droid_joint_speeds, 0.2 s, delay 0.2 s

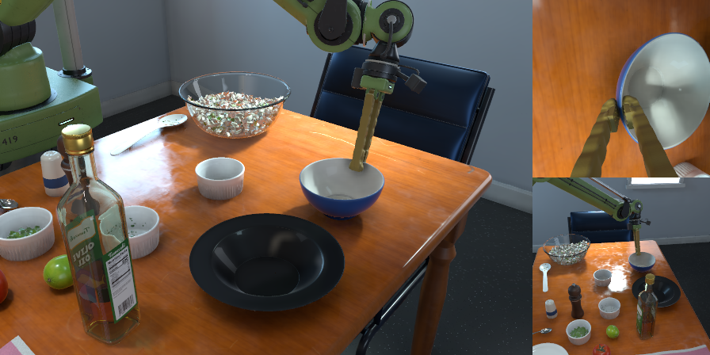R joints -24 50 124 -23 95 14, 852 253 70, 6 -39 -92, 14 -91 40, 2. Torso joints 174. Camera 1268 -532 523, -55 68 -49, 77 63 0

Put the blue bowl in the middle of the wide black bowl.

[0.02, -0.08, -0.07, 0.00, -0.01, -0.02, 1.00, 0.000]
